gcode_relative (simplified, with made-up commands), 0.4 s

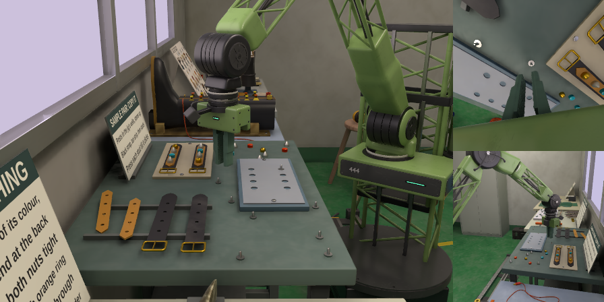R 870 -82 840, -1 0 -100, -1 -100 0, 14. Base. Camera 1618 528 1181, -74 -60 -30, -63 78 0

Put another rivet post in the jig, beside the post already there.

G91 G1 X11.6 Y-7.3 Z-4.1 A0.0 B0.0 C0.0 S13.6
